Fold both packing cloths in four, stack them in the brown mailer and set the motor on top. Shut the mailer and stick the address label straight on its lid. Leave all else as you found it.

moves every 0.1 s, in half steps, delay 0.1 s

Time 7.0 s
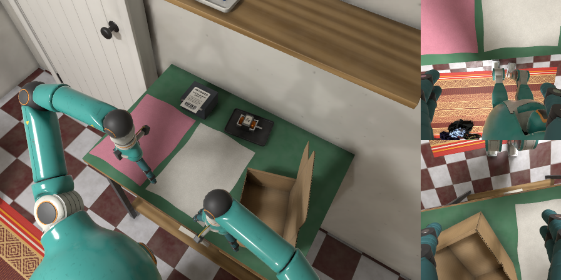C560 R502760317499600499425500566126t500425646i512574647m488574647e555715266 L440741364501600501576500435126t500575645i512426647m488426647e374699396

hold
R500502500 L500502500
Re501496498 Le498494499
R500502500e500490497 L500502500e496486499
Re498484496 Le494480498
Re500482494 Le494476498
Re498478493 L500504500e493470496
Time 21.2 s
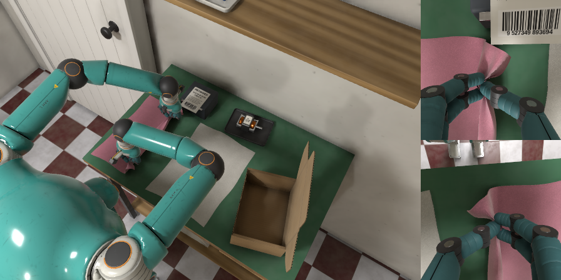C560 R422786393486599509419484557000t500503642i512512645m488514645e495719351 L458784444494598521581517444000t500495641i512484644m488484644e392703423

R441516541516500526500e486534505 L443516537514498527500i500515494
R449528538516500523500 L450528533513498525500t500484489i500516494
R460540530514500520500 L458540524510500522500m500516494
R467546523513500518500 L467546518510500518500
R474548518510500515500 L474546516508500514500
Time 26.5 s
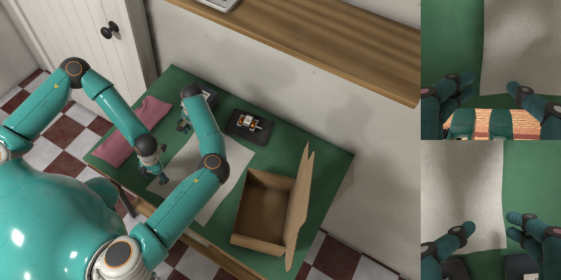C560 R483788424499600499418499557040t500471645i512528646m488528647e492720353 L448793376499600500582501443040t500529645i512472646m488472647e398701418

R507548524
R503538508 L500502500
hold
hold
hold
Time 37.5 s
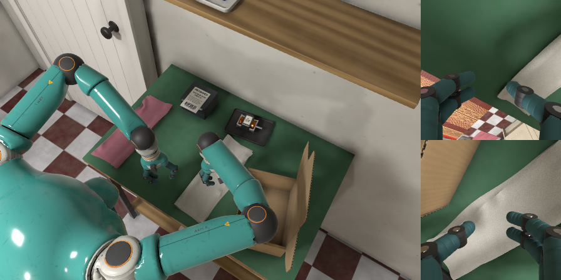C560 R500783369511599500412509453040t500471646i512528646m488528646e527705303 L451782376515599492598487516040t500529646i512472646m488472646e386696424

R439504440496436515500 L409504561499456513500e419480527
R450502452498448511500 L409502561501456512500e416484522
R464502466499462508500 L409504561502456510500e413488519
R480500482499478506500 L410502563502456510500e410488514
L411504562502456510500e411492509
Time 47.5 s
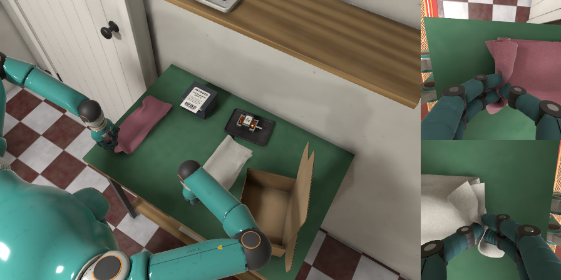C560 R487789359506599508444510418000t500483643i512496644m488496644e521709294 L404787415506600508554490583000t500518643i512506643m488505643e336694423

R544478567513500491500 L544480567513500491500
R546488566513500491500 L544490567515502490500
R547494567515500490500 L544496567515502490500
R545502568515500490500e492504527 L543504565515500490500
R545508568515500490500 L543510568515500490500
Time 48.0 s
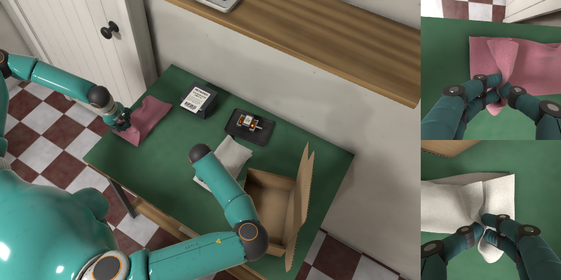C560 R500785378515597520446525420000t500483643i512496644m488496644e520709300 L416783433514597520553475581000t500518643i512506643m488506643e341694423

R547512567515500490500 L544514567515500490500e528516505
R545518564515500490500 L543516565515500490500e529516504
R540522557515500490500 L537522557515500490500e525522504
R536526551513502491500 L533528550513500491500e525526504
R531534544511502492500 L528536544511500492500
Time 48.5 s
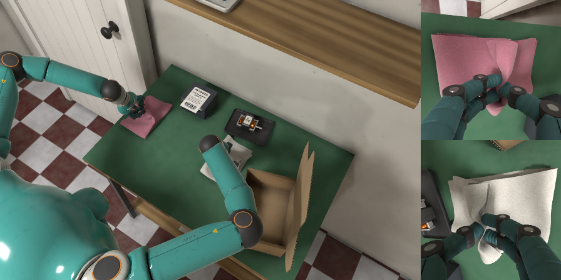C560 R511788394522592531448538423000t500483643i512496644m488496644e518713306 L427786449522592531551462577000t500518643i512506643m488506643e348698424

R527534542511500492500 L527534542511500492500
R525536536511500492500 L525534536510500493500
R521530529510500493500 L521530529508500494500
R513516518 L511518516507500495500
R505506507
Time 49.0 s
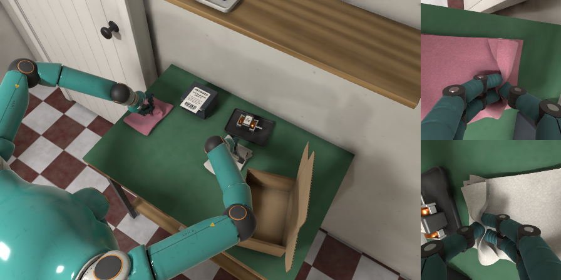C560 R518797405529587539451549428000t500483643i512496644m488496644e515720312 L434795460528588539548452573000t500518643i512506643m488506643e354707425

hold
hold
hold
R502498503i500486492 L502498503t500481492i500512493
R505496507t500513495i500496497m500496497 L505496507t500487495i500502497m500502497
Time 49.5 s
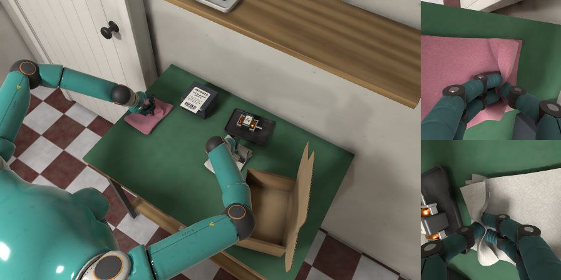C560 R519797406529587540451550428000t500483643i512496644m488496644e515721313 L434796461528587541547450573000t500518643i512506643m488506643e354708425

R506494508t500499500i500516502m500516502 L507494510t500501500i500482502m500482502
R506494508t500489502i500530502m500530502 L507494510t500510502i500468503m500474503
R506494508t500486503i500529502m500529502 L506494508t500514503i500470503m500469503
R506494508t500489502i500520501m500520501 L506494508i500479502m500479502
R507494510m500509501 L506496508t500504501i500491501
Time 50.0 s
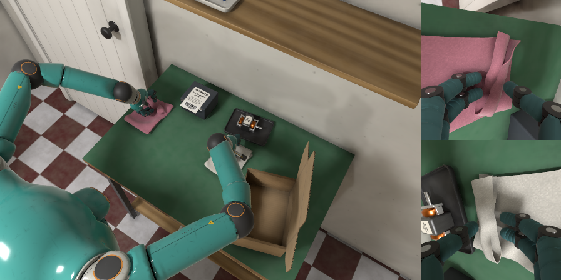C560 R521796408529587540451550428033t500473645i512523646m488523646e514721314 L436794463528587541547450573032t500527645i512477646m488478646e355707425

R508494511t500499500i500503500m500503500 L507496510i500497500m500497500
R515492521498500501500 L511496516
R519486531495500503500 L520496525
R517462525485500510500 L522498531
R510438510478504518500 L523498533
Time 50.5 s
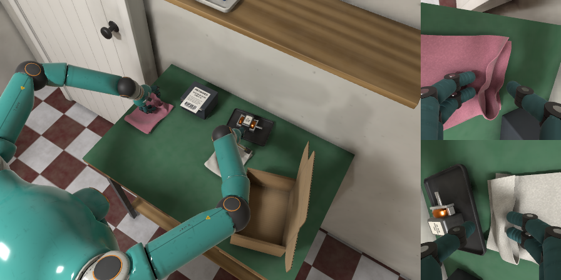C560 R524793413527589537450546427040t500471645i512528646m488528646e512721318 L439793468528587541547451573040t500529646i512472647m488472647e358708425

R501416484480518524500 L525496536498500501500
R498414455484534526500 L528494539495500503500
R501418431490550524500e521446463 L524476534490500507500
R501432414492560523500e528450446 L516458523485500510500
R502454401492566520500e532462434 L497442492479500515500
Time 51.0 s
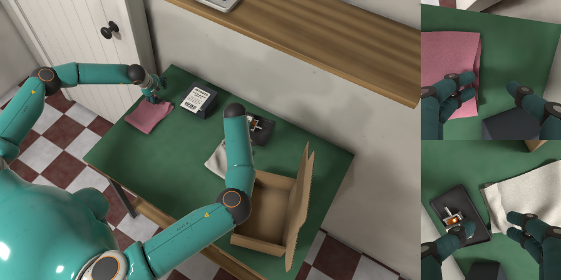C560 R525771403515597519423523440040t500471645i512528646m488528646e511710319 L445789477525590535549457576040t500529646i512472647m488472647e368713423

R500476395493568517500 L474442460475500520500
R501492390491568516500 L457462435480500517500
R500502388491566516500 L445488419484500511500e444456510
R499510391490562514500 L439504413485498510500e440462508
R501512397490558514500 L441504412487498509500e443468506
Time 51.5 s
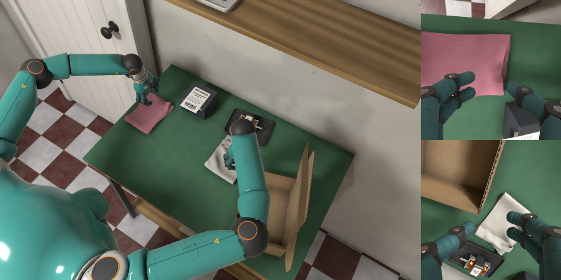C560 R524767371506600505400506500040t500471645i512528646m488528646e520702294 L434780459512598517554479582040t500529646i512472647m488472647e361702423

R501510414491548511500 L442506414487500509500e449474504
R501508436494534509500 L444506417487500509500
R500504468496518505500 L456504433489500508500
R500500490 L466504451492500506500
R500500500 L483502475
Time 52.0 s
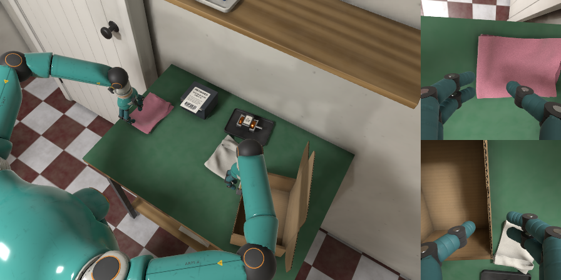C560 R524768357500600500404500527040t500471645i512528646m488528646e522702283 L422781440505600508555491583040t500529646i512472647m488472647e350697424

L494500492
hold
hold
R499530498500498500500t500504500i500496500m500496500
R497560495t500505500i500495500m500495500
R497568492500498500500t500505500 L500502500
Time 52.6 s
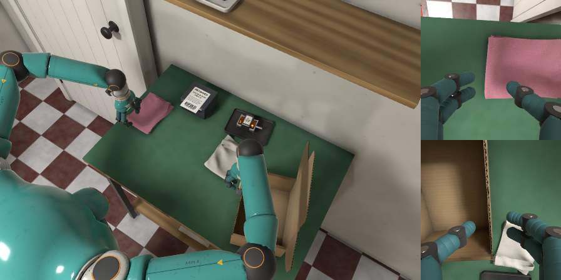C560 R524771357500600499404500526039t500472645i512528646m488528646e522702283 L421781439505600507555491583040t500529646i512472647m488472647e349697424

R499554496502498499500t500505500i500495500m500495500e502514499
R499532498t500505500i500495500m500496500
R499510498t500505500i500495500m500496500
R499502498t500505500i500495500m500496500
Rt500505500i500495500m500496500
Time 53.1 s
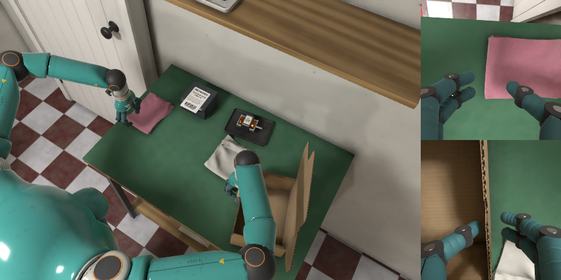C560 R524782356500600500403500525023t500480645i512520646m488521646e522706283 L421781439505600507555491583040t500529646i512472647m488472647e349697424

Rt500505500i500495500m500496500
Rt500505500i500495500m500496500
Rt500505500i500495500m500496500
Rt500505500i500495500m500496500
Rt500499500i500495500m500495500
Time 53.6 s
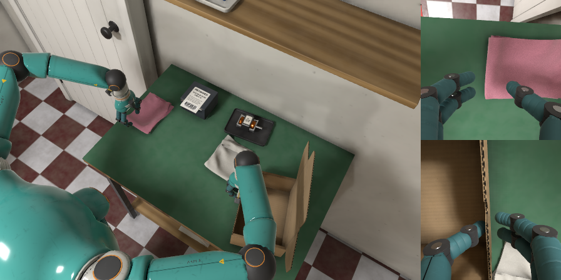C560 R524782356500600500403500525010t500487646i512513647m488515646e522706283 L421781439505600507555491583040t500529646i512472647m488472647e349697424

Rt500499500i500495500m500495500
Ri500495500m500495500
Ri500495500m500495500
Ri500497500m500495500
Rt500504499i500498499m500499499
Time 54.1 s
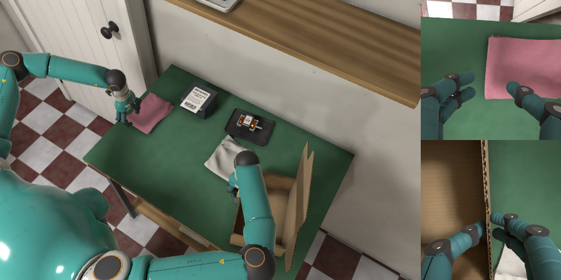C560 R523782356500600500403500525002t500487646i512506647m488507647e522706283 L421781439505600507555491583040t500529646i512472647m488472647e349697424

Rt500510496i500493496m500495497
Rt500516493i500489494m500491495
R499500498500496500500t500516492i500487494m500490495
R498500490500484500500m500490495
R498500480500472500500i500486494
R498498470500462500500
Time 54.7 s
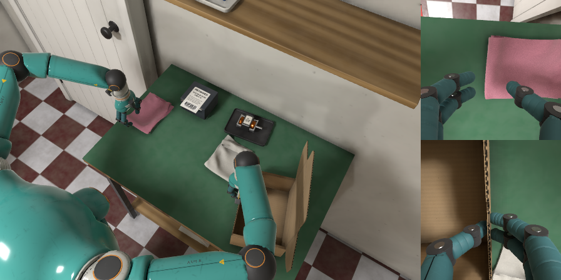C560 R523782354500600500402500517000t500490645i512505646m488505645e523706281 L421781439505600507555491583040t500529646i512472647m488472647e349697424

R497498468500454500500m500491496
R498500465500452500500
R498502465500452500500
R500500468500452500500
R504498471500452500500
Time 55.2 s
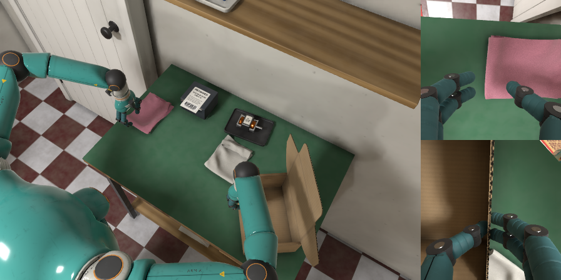C560 R522782345500600500403500476000t500490645i512506647m488504645e522705272 L421781439505600507555491583040t500529646i512472647m488472647e349697424

R507500471500454500500
R508500473500452500500
R513500476499452498500e496488481
R515500482500452500500i500485492
R515498487500452500500
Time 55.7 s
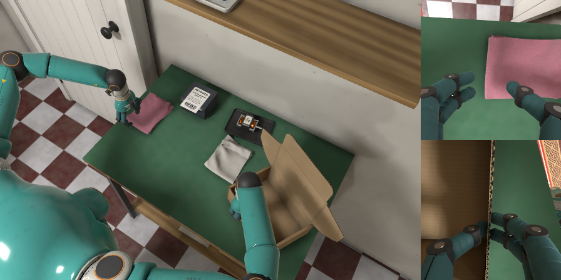C560 R525782338501600500423500437000t500490645i512506647m488504645e522703266 L421781439505600507555491583040t500529646i512472647m488472647e349697424

R516500489498456501500
R514500492500464500500
R511500495500474500500
R505500497500486500500
hold
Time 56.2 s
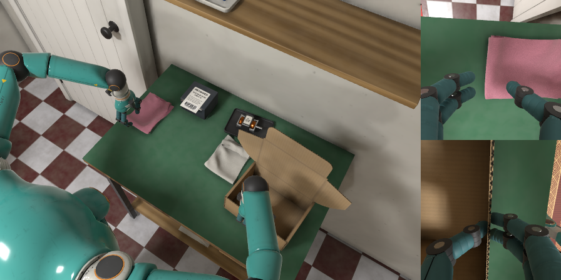C560 R528782336500600500447499415000t500490645i512506646m488504645e521703264 L421781439505600507555491583040t500529646i512472647m488472647e349697424

hold
R500496500t500512495i500488495m500494498 L508528504
R500494500t500504498i500496498m500498499 L516556509500498500500
R501492502t500499500i500501500m500501500 L513568505
R501484502t500498500i500502500m500502500 L505556504
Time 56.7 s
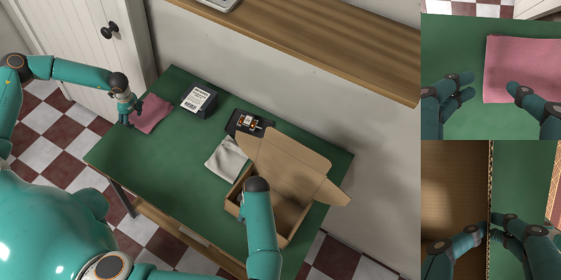C560 R528782336500600500448499415000t500489645i512506647m488505645e521703264 L423789440504600507554492584040t500529646i512472647m488472647e353703425

R499458498t500497500i500503500m500503500 L500532500500500500500
R496434501t500496500i500504500m500504500
R488428521t500488500i500514500m500514501
R479438544502502499500t500484500i500519500m500519501
R468464573502504499500t500488500m500517501e506494564
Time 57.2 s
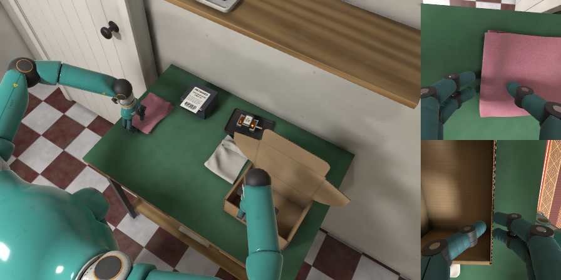C560 R527769338500600500448500415012t500483645i512512647m488511646e521699264 L423795440504600507554492584040t500529646i512472647m488472647e354705425

R461490594503504498500i500509500
R455506603503506498500
R455516600503506498500
R456532594505506497500 L500500500
R460550589505506497500
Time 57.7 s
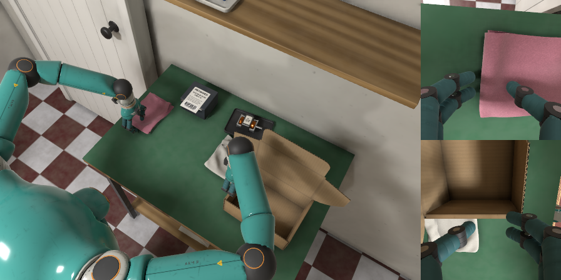C560 R517766362502600502444503417039t500471645i512528647m488527647e522701286 L423795440504600507554492584040t500529646i512472647m488472647e354705425

R464568581505506497500
R469578571505506497500e483538570
R474584557e482538559
R481580543503504498500
R490570524
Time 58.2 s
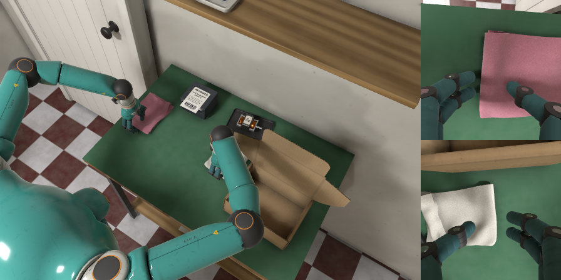C560 R507787383505600505440507420040t500471645i512528647m488528647e517714309 L423795440504600507554492584040t500529646i512472647m488472647e354705425

R497558510
R500534500
hold
R500500500
hold
